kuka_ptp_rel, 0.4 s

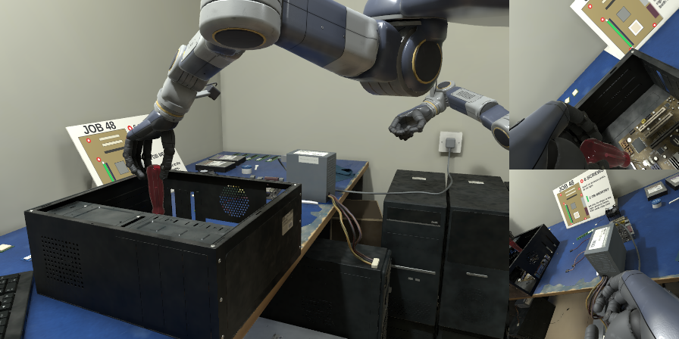R joints 42 59 -36 51 92 -109 -6, 501 -244 217, -61 62 -49, 78 59 -22, 7, tips 17 31 106, 18 63 108, 6 44 74, -10 40 66, -21 39 59. L joints 96 102 -101 99 72 -52 46, 412 538 209, -7 5 -100, -83 -56 3, 23, tips 16 -29 124, 22 -66 125, 4 -67 125, -13 -62 121, -28 -65 109. Torso joints 662. Base. Camera -416 692 411, 88 -41 -24, -42 -91 -2

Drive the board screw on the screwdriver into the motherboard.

R: PTP_REL {A1 0.04, A2 -0.09, A3 -0.03, A4 -0.02, A5 -0.05, A6 0.03, A7 -0.13}
L: PTP_REL {A1 -14.95, A2 0.64, A3 -2.05, A4 -5.97, A5 -3.86, A6 -28.10, A7 45.29}
L: GRIP(7.4)
SET_torso({t1 1.0})
